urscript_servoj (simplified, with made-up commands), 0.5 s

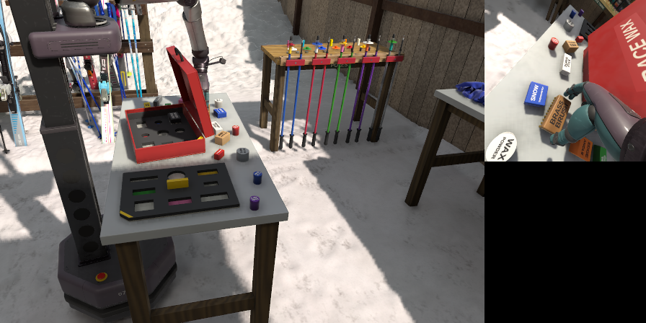R joints -6 92 36 67 110 -70 -7, 503 155 839, 4 12 -99, -29 -95 -12, 87, tips 15 -4 124, 23 98 126, 6 98 125, -10 40 66, -21 39 60. Torso joints 925. Base. Camera 66 -1332 1471, 33 78 -52, 93 -38 3
servoj([-0.1100, 1.6135, 0.6316, 1.1685, 1.9136, -1.2226, -0.1201])
rq_move(25)
set_thumb([0.015, -0.004, 0.124])
set_index([0.023, 0.098, 0.126])
set_middle([0.006, 0.098, 0.125])
set_ring([-0.010, 0.040, 0.066])
set_little([-0.021, 0.039, 0.060])
set_torso([0.925])
set_base([0.000, 0.000, 0.0000])

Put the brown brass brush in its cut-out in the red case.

servoj([-0.1123, 1.6218, 0.6293, 1.1615, 1.9115, -1.2194, -0.1199])
rq_move(0)
set_thumb([0.015, -0.010, 0.124])
set_index([0.023, 0.103, 0.126])
set_middle([0.006, 0.103, 0.125])
set_base([0.000, 0.000, -0.0002])
